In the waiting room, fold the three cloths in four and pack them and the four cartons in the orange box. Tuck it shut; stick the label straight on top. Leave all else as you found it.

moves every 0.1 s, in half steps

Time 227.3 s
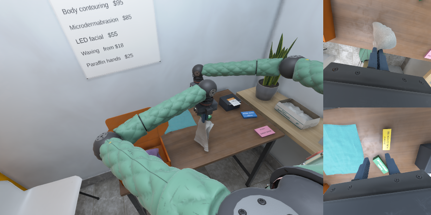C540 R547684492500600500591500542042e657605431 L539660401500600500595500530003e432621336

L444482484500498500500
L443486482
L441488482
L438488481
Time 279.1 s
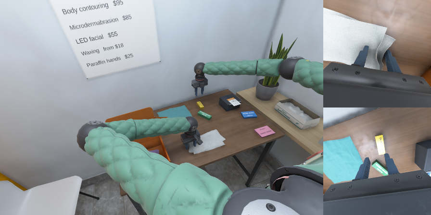C540 R552684499500600500597500526039e657606431 L521716399502600501405503469045e426604336

L488500496
L486502496
L487502498
L487500498
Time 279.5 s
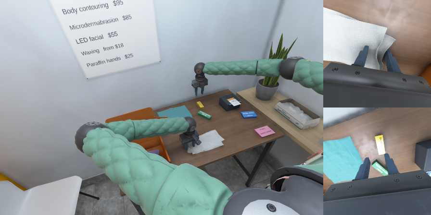C540 R552684499500600500597500526039e657606431 L519716399502600501405502470045e425604335

L489500498
hold
hold
hold
L499494498
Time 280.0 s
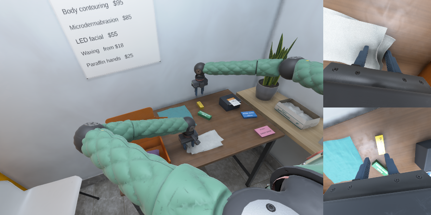C540 R552684499500600500597500526039e657607431 L518716399502600501405502470045e424603334

L499490498501500502497
L500486500499500503500
L502484499499500503483
L502486499
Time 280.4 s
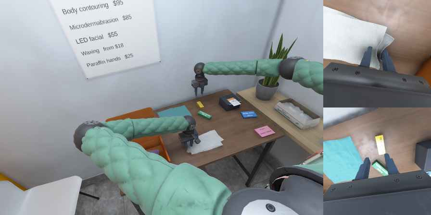C540 R551684499500600500597500526039e657606431 L518713399501600500405501469027e425602335

L499490498501500502500
hold
L499498498
L499500498500500500482
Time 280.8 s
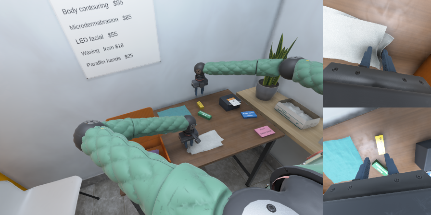C540 R552684499500600500597500526039e657606431 L518713400500600500405500469017e425602335

L499498498
hold
hold
L499498498500500500495
hold
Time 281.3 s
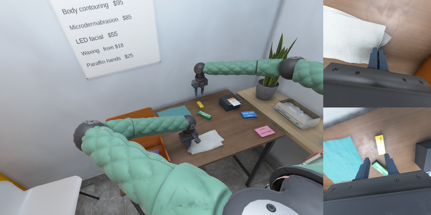C540 R552684499500600500597500526039e657606431 L518713400500600500405500469002e425602335

hold
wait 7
L501492497
L504486499
L504478501
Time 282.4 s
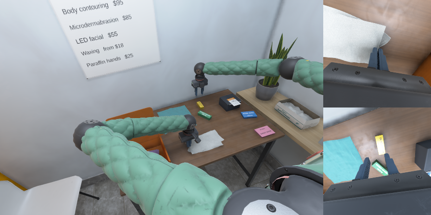C540 R552684499500600500597500526039e657606431 L518712400500600500405500469002e425601335

L506474500
L508470499
L510468499
L509466501
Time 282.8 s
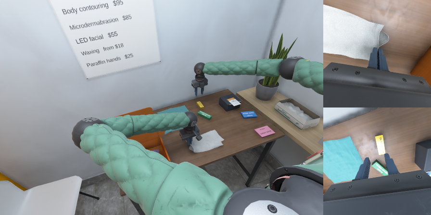C540 R552684499500600500597500526039e657606431 L520706400500600500405500469002e424599336

L509466501
L509466501
L506470500
L506476500
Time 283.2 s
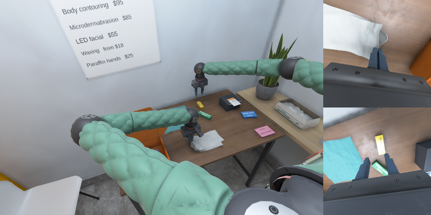C540 R552684499500600500597500526039e657606431 L522700401500600500405500470002e424596336

L504484499
L502490499
hold
hold
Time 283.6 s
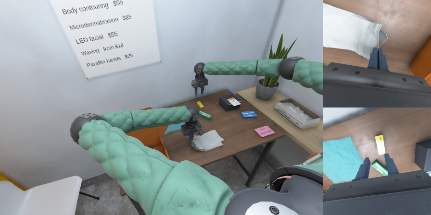C540 R552684499500600500597500526039e657606431 L522698401500600500405500469002e424595337

hold
L506488498e511496513
L515478501
L525464506
L532454508498500501500
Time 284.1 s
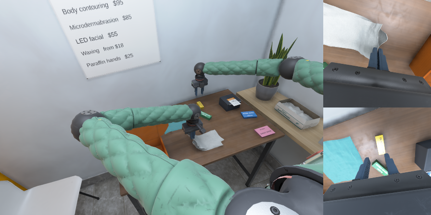C540 R552684499500600500597500526039e657606431 L525694402500600500405500469002e426592339

L535446509
L539440510
L540438512
L541440509500498500500
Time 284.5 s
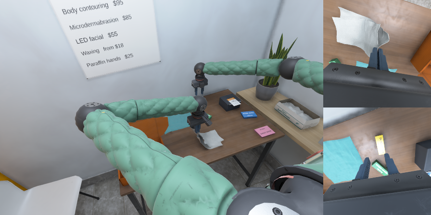C540 R552684499500600500597500526039e657606431 L533683404500600500405500469002e430587344

L541440509500496500500e528476533
L542438511500490500500e528472533
L544434512500484500500
L550428515500478500500
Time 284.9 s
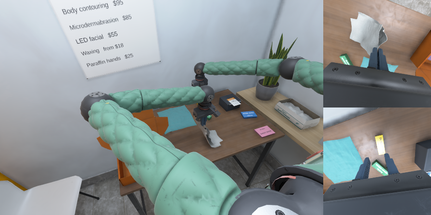C540 R552684499500600500597500526039e657606431 L542670407500600500407500463002e435581350

L551430512500474500500
L546432511500474500500
L541438509500474500500
L532448506500474500500
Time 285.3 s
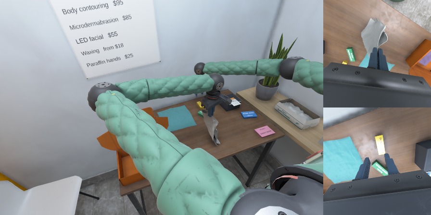C540 R552684499500600500597500526039e657606431 L552657410500600499416499446002e441575356

L518462502500472500500e515488514
L504472501500468500500e508488504
L497480497500466500500
L496484495500464500500
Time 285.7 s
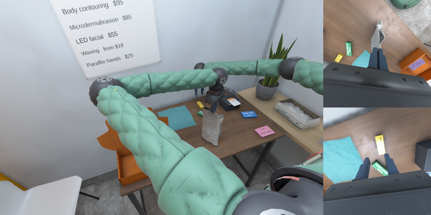C540 R552685499500600499597500526039e657607431 L554652410500600499429499429002e443572357

L494478496500464500500
L491486493500466500500
L489486493500464500500
L489486493501464502500
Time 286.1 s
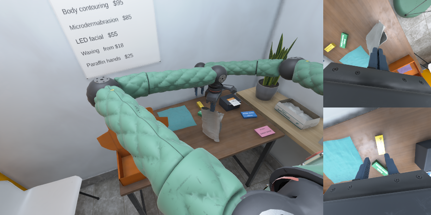C540 R552684499500600500597500526039e657607431 L553648410500600499450499414002e441571356

L489486493501464502500
L489488493500464500500
L487488494500464500500e489500491
L485490493500464500500e491500493
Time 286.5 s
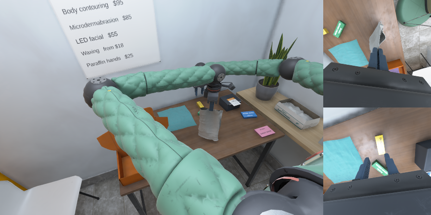C540 R552684499500600500597500526039e657607431 L550646409499600499474499404002e439570354

L484490491502464499500e488500489
L483492489502466499500
L484492491500464500500
L484490491500464500500
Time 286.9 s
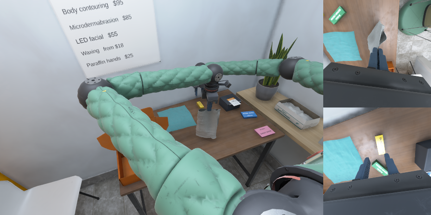C540 R552684499500600500597500526039e657606431 L547645408500600500499500400002e436569352

L482492491500464500500
L482494491500468500500
L489496493500480500500
L496496495500492500500
